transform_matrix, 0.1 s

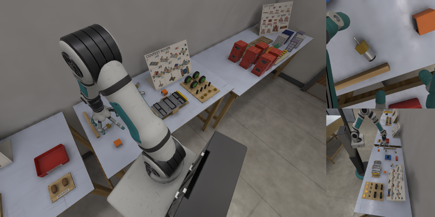R 512 -48 982, 0 0 -100, 14 99 0, 128, tips 0 -73 147, 113 -37 129, 42 58 147, -42 58 147, -113 -37 129. Base. Camera -17 126 1735, 32 -49 -81, -83 -55 0
matrix: -0.990 0.144 0.001 0.512 0.144 0.990 0.002 -0.048 -0.001 0.002 -1.000 0.982; gripper: 0.128; thumb: 0.000 -0.073 0.147; index: 0.113 -0.037 0.129; middle: 0.042 0.058 0.147; ring: -0.042 0.058 0.147; little: -0.113 -0.037 0.129
base: 0.000 0.000 0.000

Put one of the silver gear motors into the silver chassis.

matrix: -0.971 0.239 -0.001 0.516 0.239 0.971 0.000 -0.048 0.001 0.000 -1.000 0.979; gripper: 0.112; thumb: 0.000 -0.068 0.147; middle: 0.036 0.049 0.147; ring: -0.036 0.049 0.147
